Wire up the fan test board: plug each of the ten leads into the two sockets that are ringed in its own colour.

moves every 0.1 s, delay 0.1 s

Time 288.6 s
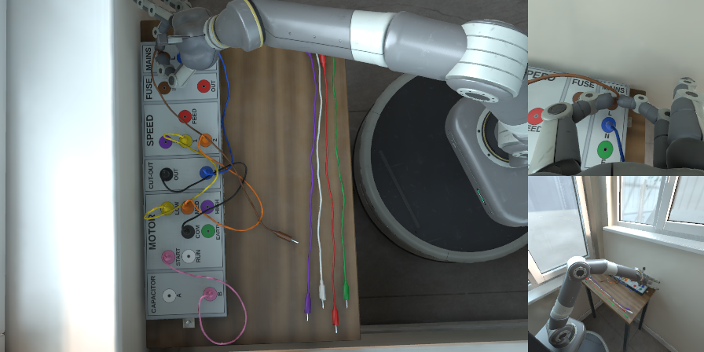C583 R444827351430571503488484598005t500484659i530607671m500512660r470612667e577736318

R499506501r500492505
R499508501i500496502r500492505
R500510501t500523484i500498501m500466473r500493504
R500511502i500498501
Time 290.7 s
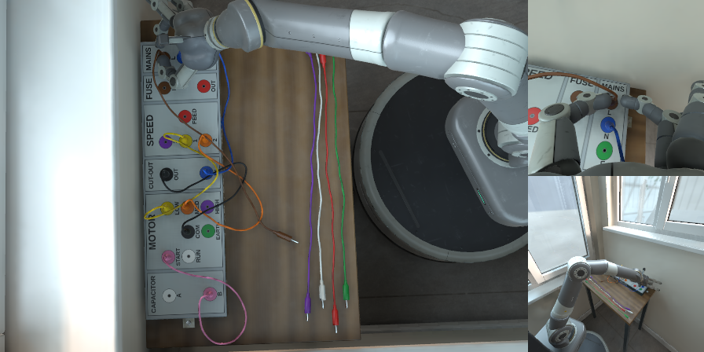C583 R444829351430571503489484598015t500480658i530623658m500518660r470624658e576736318

R502498500
R509489501m500499500
R517480501t500501500
R522475502
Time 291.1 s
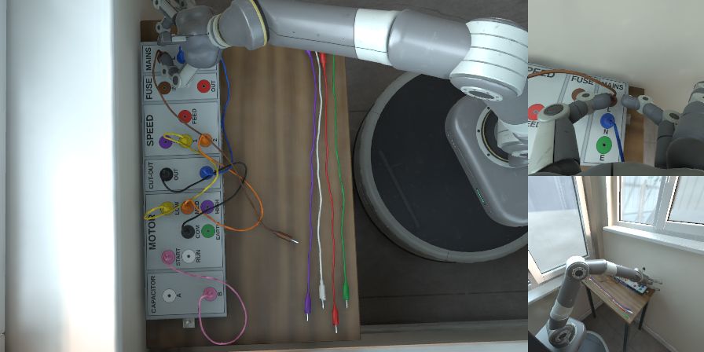C583 R447826352430571503488484598015t500479658i530625657m500518660r470624657e578735318

R523474499499500499500
R523471490497501494500
R524471478495503489500
R526482461493505485500
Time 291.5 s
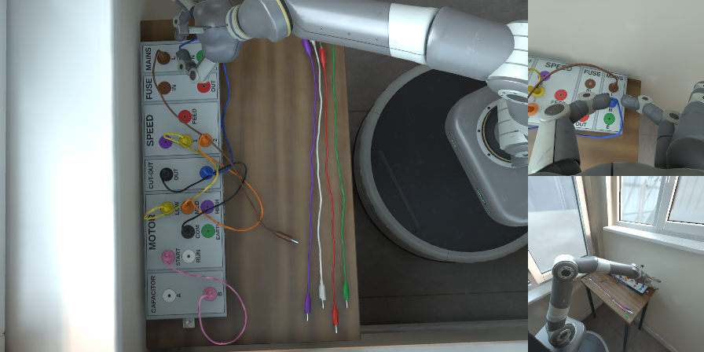C583 R458813349433574502489488599014t500480658i530625657m500518660r470624657e589730315

R527494449492507481500
R527499444492508477500
R526499444492508475500
R526499444492509473500
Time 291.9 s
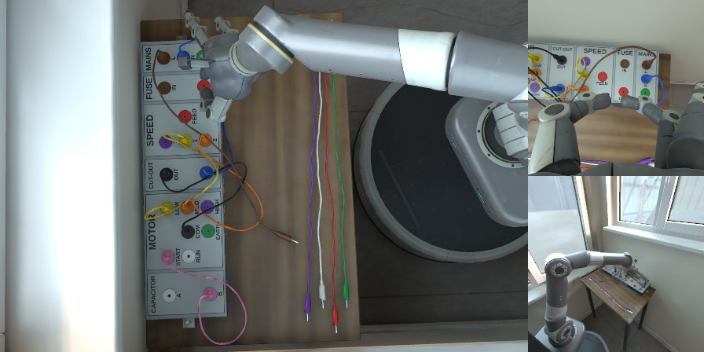C583 R472810324461592497500503600014t500480658i530625657m500518660r470624657e594728307

R526500444493510472500
R526501443494511472500
R526501442495511471500
R526502442496510471500
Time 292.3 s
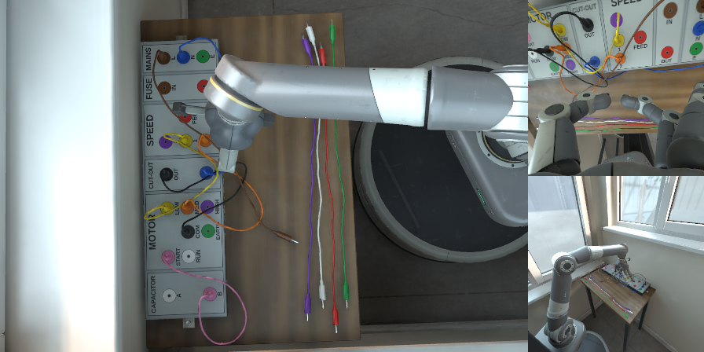C583 R485810300500600492520508598014t500480658i530625657m500518660r470624657e583733299

R525503442497510472500
R526502443498510473500
R526506444499509475500
R524518448500507477500
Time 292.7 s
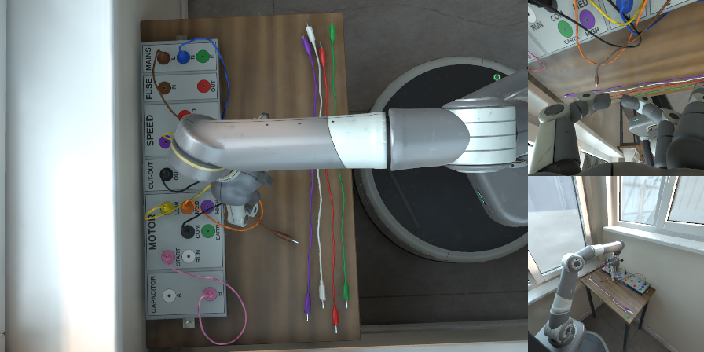C583 R497811275536593487536499593014t500480658i530625657m500518660r470624657e571742290

R521530456501506480500
R514541469500504486500
R508544483500502492500
R503534493500501496500
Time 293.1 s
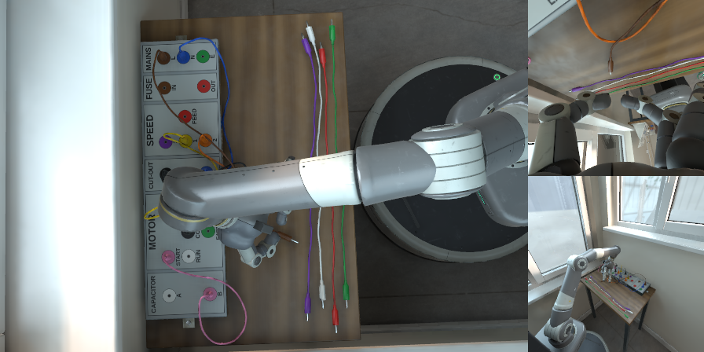C583 R504827261554583485541490591014t500480658i530625657m500518660r470624657e563751283

R501521498
R500509500
hold
hold
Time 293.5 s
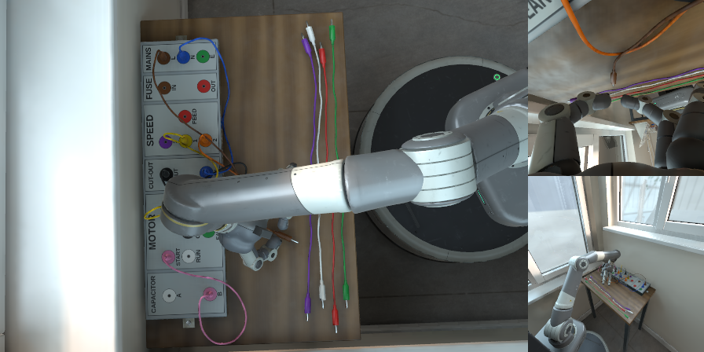C583 R504833261555582485541489591014t500480658i530625657m500518660r470624657e562752282

R500507501
R500515500
R500520500
R500521500
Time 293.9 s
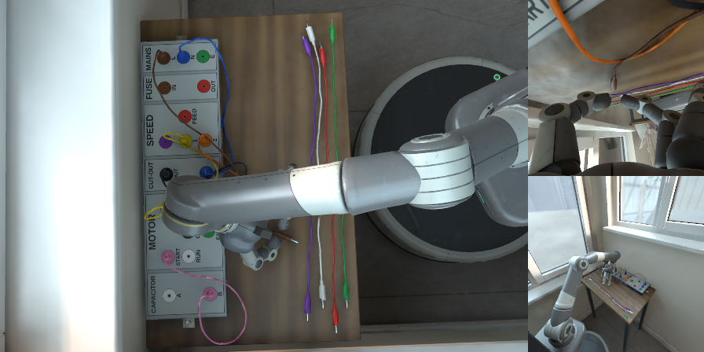C583 R504838261555582485541489591014t500480658i530625657m500518660r470624657e561754280

R500517500
R501512500
R501506500
hold
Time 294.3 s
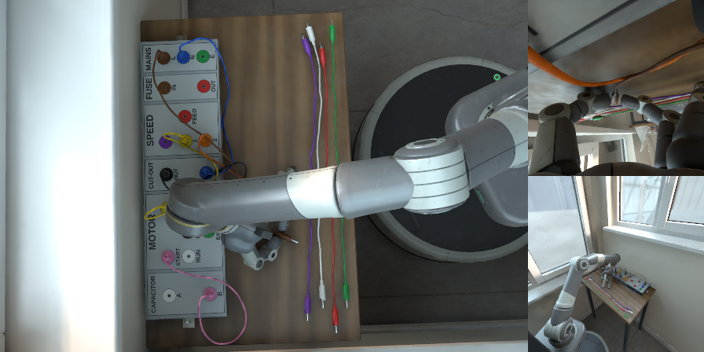C583 R504844261555582485541489591014t500480658i530625657m500518660r470624657e560755279

hold
Rt500503500m500496500
Rt500504500m500495500
Rm500495500
Rt500504500m500495500
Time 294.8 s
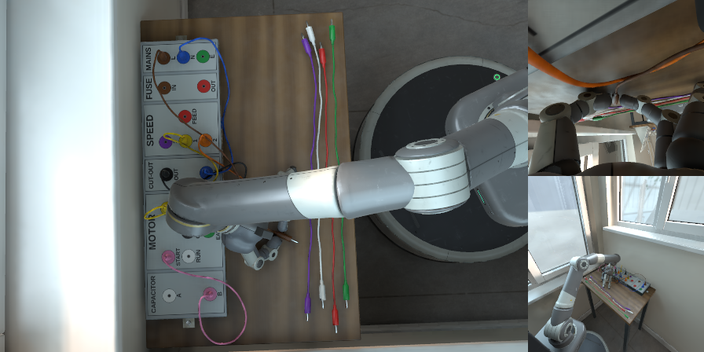C583 R504844261554582485541490591009t500482657i530625657m500515660r470624657e560755279

R500500500t500499500m500498500
Rt500501499i500498501m500495497r500498502
R500499500i500497503r500496504
R500494500t500503499i500496504m500495497
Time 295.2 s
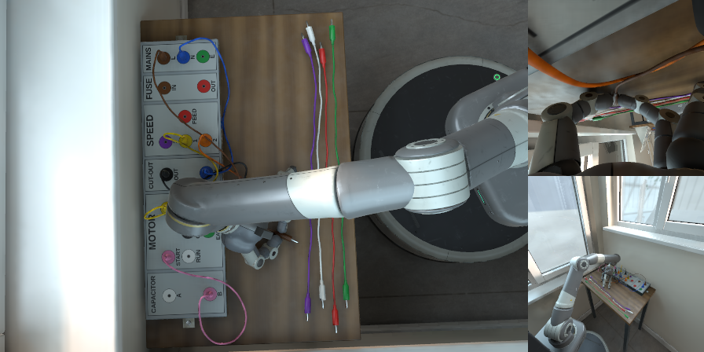C583 R504844261555582485541489591006t500483658i530624657m500513660r470624657e560755279

R500488500i500493505
R500482500t500504498i500495504m500495498r500496503
R500479499i500493505m500494498r500494504
R500480500t500505497i500492506m500493497r500493505
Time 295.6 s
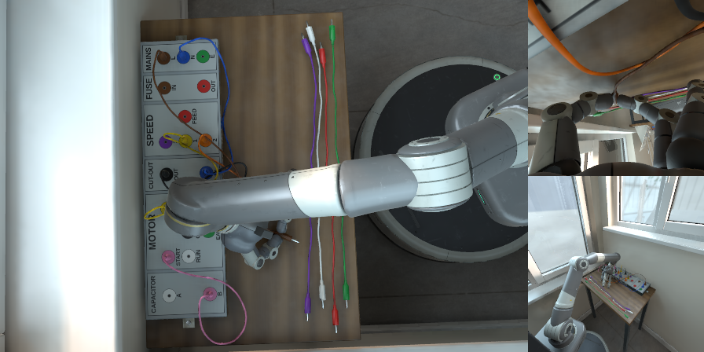C583 R504839261554583485541489591004t500484658i530617663m500512659r470620661e561754280

R500484500m500492496r500492506
R500490500t500506497i500492505r500492505
R500495500i500492505r500492505
R500498500i500492505r500492505
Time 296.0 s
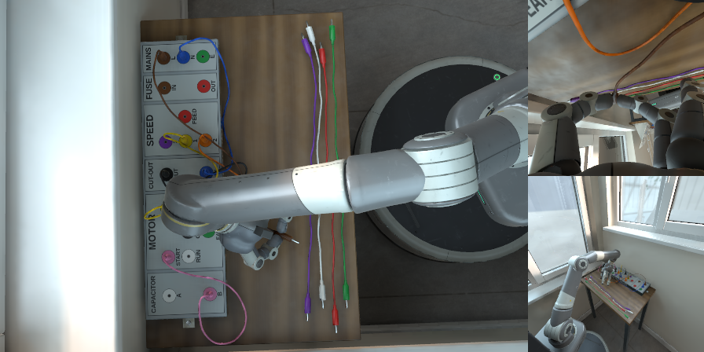C583 R504832260554583485541489591004t500484658i530609669m500511660r470611668e562752282

R500499500i500492505r500492505
Ri500494503r500492504
hold
R499498501t500507496m500490495
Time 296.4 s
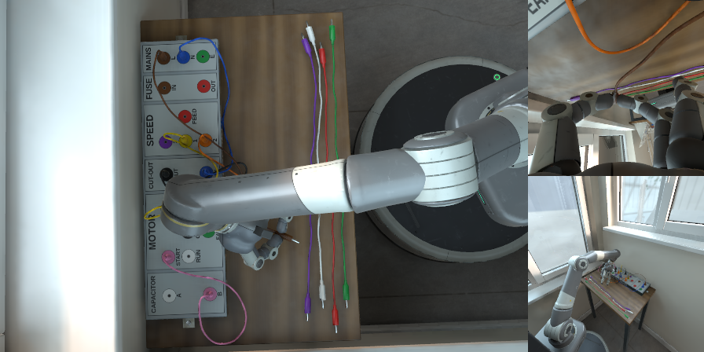C583 R504831260555582485541489591004t500484658i530600674m500512660r470601674e562752282

R496488503502500503500t500509495i500498501m500487493r500497501
R492476506506501506500i500497501r500497501
R488463508509501511500
R483457511512502515500t500510494i500497501m500485491
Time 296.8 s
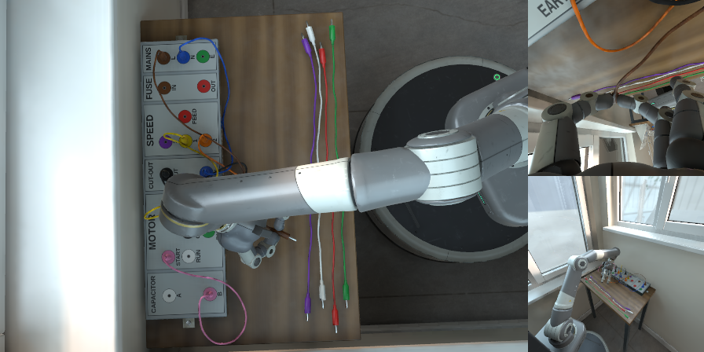C583 R502826262551585488542487590004t500484658i530597675m500512660r470596675e564750282

R476458517513503518500t500511493i500499500m500483490
R471467524511503520500t500510494m500485491r500499501
R475480537509504520500t500512493m500482489
R484490549506506519500t500513492m500481488r500500501
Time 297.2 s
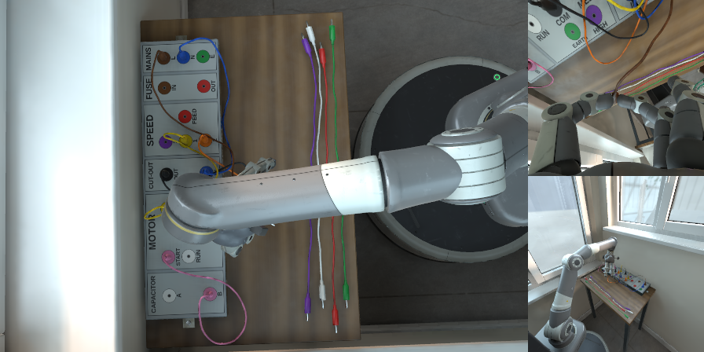C583 R490808272523597504551485585004t500484658i530594676m500512660r470595676e574742283

R492496556504507514500i500502499m500480488r500502499
R497500558505507510500t500514491i500503499m500479487r500503498
R499501557509506508500i500504498m500478486r500504498
R500500555513506508500t500515491i500504498r500504498
